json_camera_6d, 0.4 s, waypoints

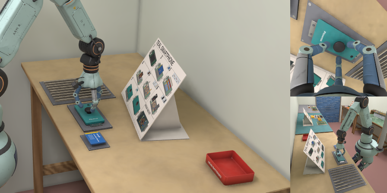R -220 35 1918, -8 90 42, -42 -41 81, 50, tips 0 -33 146, 28 17 147, -28 17 147. Base. Camera 907, 7 -90 -42
{"arm": {"position": [-0.220, 0.035, 1.918], "rotation": [-0.906, 0.113, -0.409, -0.417, -0.411, 0.811], "gripper": 0.050, "thumb": [0.000, -0.033, 0.146], "index": [0.028, 0.017, 0.147], "middle": [-0.028, 0.017, 0.147]}, "base": [0.000, 0.000, 0.000]}

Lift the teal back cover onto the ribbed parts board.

{"arm": {"position": [-0.221, 0.050, 1.925], "rotation": [-0.910, 0.114, -0.399, -0.409, -0.411, 0.815], "gripper": 0.030, "thumb": [0.000, -0.022, 0.146], "index": [0.017, 0.011, 0.147], "middle": [-0.017, 0.011, 0.147]}, "base": [-0.001, 0.000, 0.000]}
